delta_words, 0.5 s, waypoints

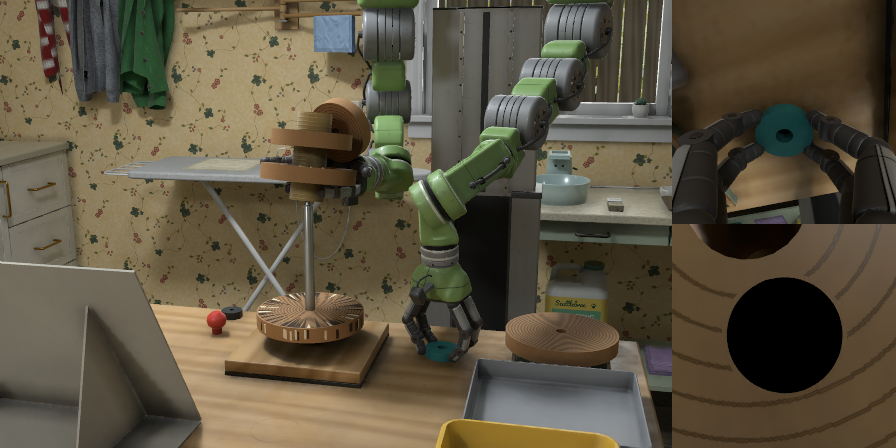R -45 234 1265, -56 -10 -82, -83 0 56, 126, tips 18 -99 131, 18 103 128, -18 33 150, -18 -31 150. L 167 512 1242, 6 99 9, -82 0 57, 40, tips 19 28 146, 18 -28 146, -18 -28 146, -18 28 146. Base. Camera 1391, 0 24 97, 100 2 0

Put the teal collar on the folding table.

R right 0t500500500i500500500m500489499r500511498 L down 2 tipaway 0 close 14t500499500i500504499m501504499r501496499 B500500500
